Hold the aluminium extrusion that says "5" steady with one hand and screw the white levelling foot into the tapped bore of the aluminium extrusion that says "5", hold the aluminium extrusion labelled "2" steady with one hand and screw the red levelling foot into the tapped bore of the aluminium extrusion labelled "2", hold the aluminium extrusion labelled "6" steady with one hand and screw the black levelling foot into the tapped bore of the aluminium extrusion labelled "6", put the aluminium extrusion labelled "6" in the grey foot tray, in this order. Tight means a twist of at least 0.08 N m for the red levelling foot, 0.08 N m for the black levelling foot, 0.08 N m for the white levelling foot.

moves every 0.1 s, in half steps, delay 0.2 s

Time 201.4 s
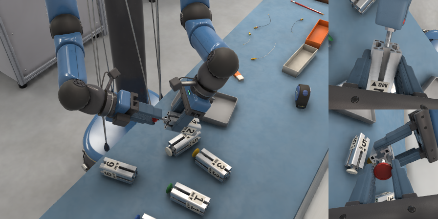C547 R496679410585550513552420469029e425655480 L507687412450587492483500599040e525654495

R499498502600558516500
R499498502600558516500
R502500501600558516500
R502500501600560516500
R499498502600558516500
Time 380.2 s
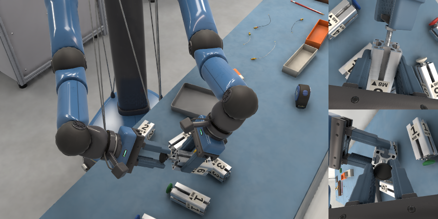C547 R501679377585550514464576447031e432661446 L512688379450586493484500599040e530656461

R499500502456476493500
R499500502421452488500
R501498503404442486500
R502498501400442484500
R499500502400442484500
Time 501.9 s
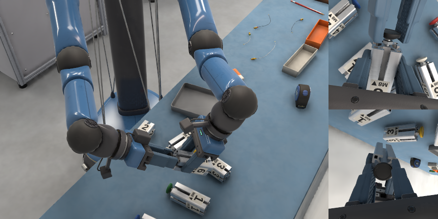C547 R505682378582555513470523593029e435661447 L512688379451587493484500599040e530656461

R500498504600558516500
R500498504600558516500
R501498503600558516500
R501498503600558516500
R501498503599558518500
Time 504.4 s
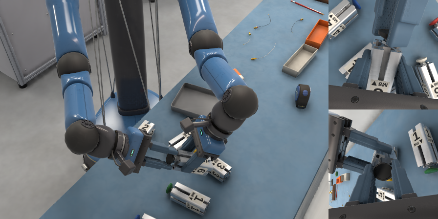C547 R505682378587549509465573442029e434667449 L512688379450586492484500599040e530656461

hold
hold
R499498502
hold
R499500502477488497500
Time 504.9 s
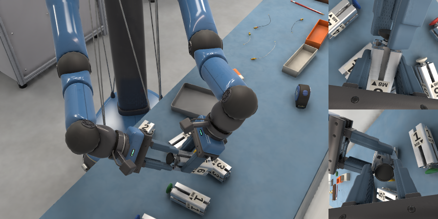C547 R506681378587549509465573442035e434667449 L512688379451587492484499599040e530656461

R499498502439464491500
R499498502414448487500
R499498502406444485500
R501498503405442484500
R501498503405442484500
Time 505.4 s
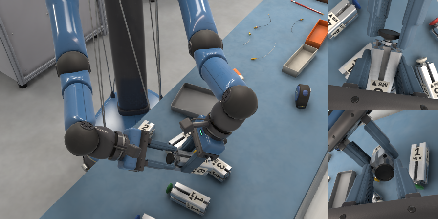C547 R506681378588547511491538408035e434666448 L512688379451587492484500599040e530656461

R499498502405444484500
R498500504406444485500
R498498504406442485500
R498500504406442485500
R499500502405444484500
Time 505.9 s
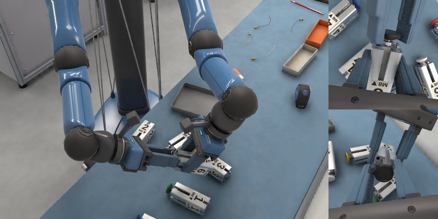C547 R505681379587546517541450424035e434660446 L512688379451587492484500599040e530656461

R499500502402442485500
R499500502400442484500
R499500502400440484500
R499502502402440485500
R500498500402442485500
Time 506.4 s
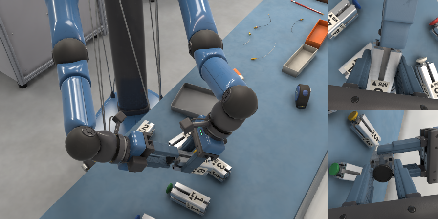C547 R505682379584550519549414510035e435652445 L512688379451587492484500599040e530656461

R498500499400442484500
R500500500400440484500
R500500500400440484500
R500498500402440485500
R500500500402440485500
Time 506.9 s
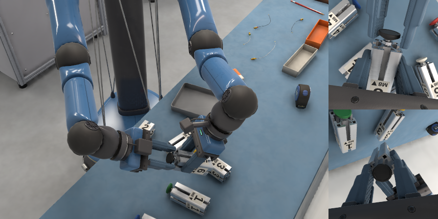C547 R505682379582556515500473596035e435657446 L512688379451587492484500599040e530656461

R501498498401440482500
R500500500401440482500
R500498500400442484500
R500498500400442484500
R503496499400440484500
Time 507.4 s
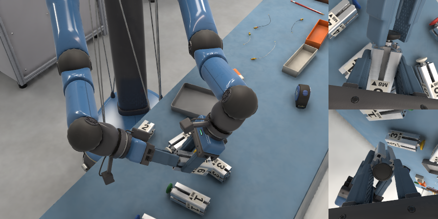C547 R505682378583555510452562563035e435664448 L512688379451587492484500599040e530656461

R502496501409444484500
R499498502444466491500
hold
R500498500
R500498500500500500500
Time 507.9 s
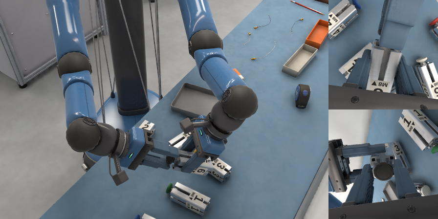C547 R505682378586551508450585484035e434668449 L512688379451587492484500599040e530656461

hold
hold
R499498502500500500492
hold
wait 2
R502498501507504499500
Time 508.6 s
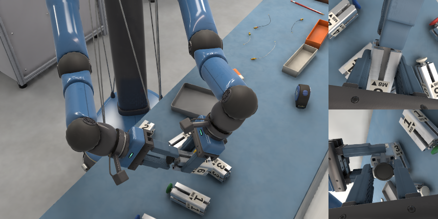C547 R505682378585551508450585483030e434668449 L512688379451587492484500599040e530656461

R502498501542526506500
R499500502579548512500
R499500502596556514500
R501500503600558516500
R501500503600558516500
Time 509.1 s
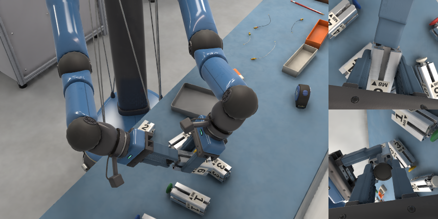C547 R505682378585553508447582520029e434667449 L512688379451587492484500599040e530656461

R500500504600558516500
R500500504600558516500
R500498504600558516500
R500498504600558516500
R501498503600560516500
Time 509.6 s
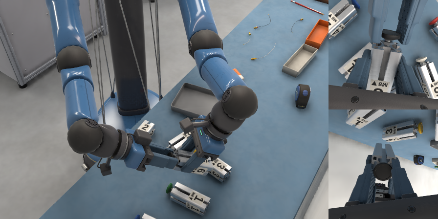C547 R505682378582555514475514596029e435660447 L512688379451587493485499599040e530656461

R501498503600558516500
R500498504600558516500
R502496505602558517500
R503498504600558516500
R503496504597556517500
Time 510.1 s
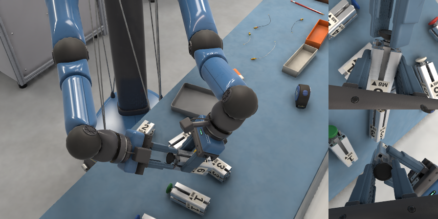C547 R505682378583552519525435572029e435652445 L512688380450586493485499599040e530656461

R501496503595554516500
R501496503596556514500
R501496503596556514500
R502496501595554516500
R504496502594554515500
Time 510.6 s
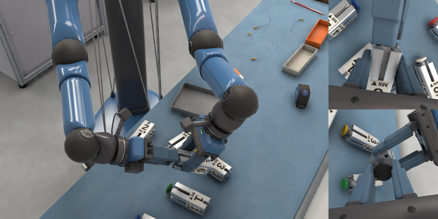C547 R506682378586547518550422462029e434655445 L512687380450586493485499599040e530656461

R504496502595556514500
R502498501595556514500
R502496501594556515500
R502498501595556516500
R502498501595556516500
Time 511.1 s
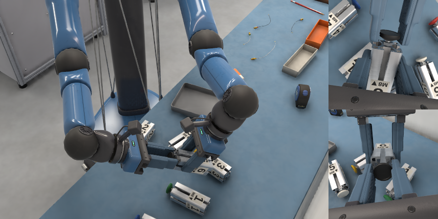C547 R506682378588545513516497401029e433664447 L512687379450586492485500599040e530656461

R502498501594556515500
R502498501576546510500
R500498500537524506500
hold
hold
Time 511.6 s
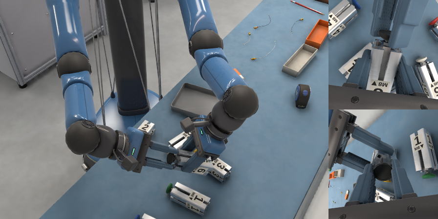C547 R506682378587548509467571438029e434668449 L512687379450586492484500599040e530656461

R501498503500500500506
hold
hold
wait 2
R500498500
R500498500495496497500
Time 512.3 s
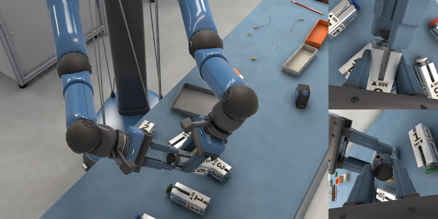C547 R506682378587549508464573442035e434668449 L512688379450586492484500599040e530656461

R499498502461478493500
R499498502425456488500
R499498502408444486500
R499498502406444485500
R498500504406444485500
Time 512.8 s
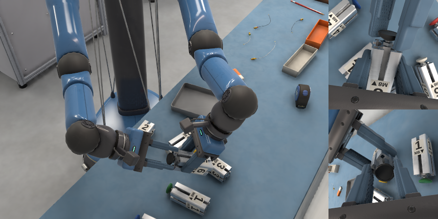C547 R506681378588547509480554418035e434667449 L512688379451587492484500599040e530656461

R498500504406444485500
R499498502408444486500
R499500502408444486500
R500498504406444485500
R498500504406444485500
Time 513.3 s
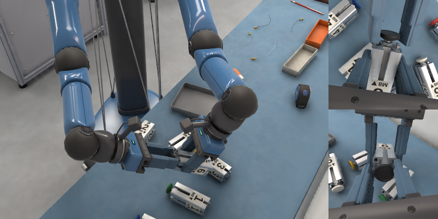C547 R506682378587546516533469411035e434660446 L512688379451587492484500599040e530656461

R499500502406442485500
R499500502405442484500
R499500502402442485500
R497502501402442485500
R497500501402442485500
